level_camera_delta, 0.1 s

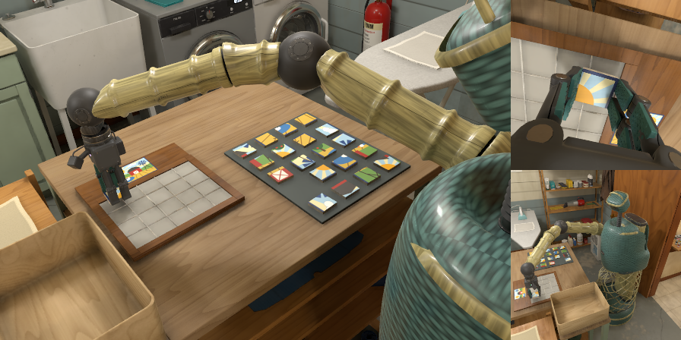R -408 732 947, 1 100 -1, -55 2 83, 50. Base. Camera 794, -5 59 80, 100 8 0

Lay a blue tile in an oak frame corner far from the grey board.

R481506500501493501496 B500500500
